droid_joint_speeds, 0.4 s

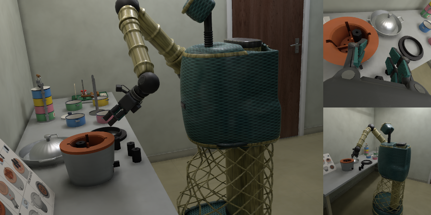R joints 140 -8 63 115 97 85 144, 566 156 233, 63 -43 -64, -57 -82 0, 62. Torso joints 540. Base. Camera 686 1503 639, -23 -93 -27, -96 26 -8

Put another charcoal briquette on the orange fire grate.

[0.02, 0.01, 0.11, 0.58, -0.45, -0.20, 0.20, 0.44, 0.000, 0.000, 0.000, 0.000]
